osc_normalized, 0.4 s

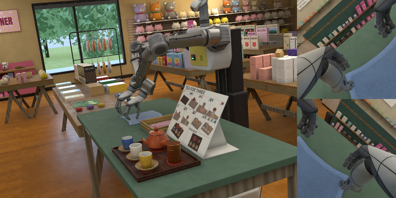R 612 -237 48, 9 0 -100, 99 9 9, 40, tips 14 22 134, 25 78 135, 6 79 135, -11 79 131. L 612 -56 45, 10 0 -100, -99 9 -10, 39, tips 14 -23 134, 24 -79 135, 7 -79 135, -11 -79 131. Base. Camera 1191 1855 593, -34 -92 -21, -92 37 -11

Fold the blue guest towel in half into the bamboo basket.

[-0.338, -0.003, 0.006, -0.001, 0.083, -0.024, 0.38, 0.002, 0.006, 0.000, -0.001, -0.002, 0.000, 0.001, -0.003, 0.000, 0.000, 0.000, 0.000, -0.326, 0.002, 0.010, 0.009, 0.079, -0.015, 0.44, 0.005, -0.052, -0.008, 0.000, 0.022, -0.007, 0.000, 0.016, -0.007, 0.000, 0.000, 0.000, 0.000, 0.000, 0.000]
